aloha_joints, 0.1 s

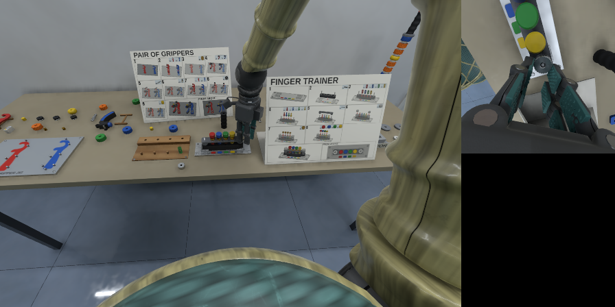R joints 158 1 0 123 -1 -34 138, 603 -228 76, 1 0 -100, 67 -74 1, 23. Torso joints 423. Base. Head -17 46. Camera 127 -23 513, 67 -21 -72, -29 -96 0
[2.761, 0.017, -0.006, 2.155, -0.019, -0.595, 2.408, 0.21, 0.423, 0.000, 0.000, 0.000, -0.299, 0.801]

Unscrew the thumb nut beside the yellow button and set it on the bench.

[2.749, 0.132, 0.058, 2.132, -0.243, -0.625, 2.100, 0.11, 0.422, 0.000, 0.000, 0.000, -0.298, 0.801]
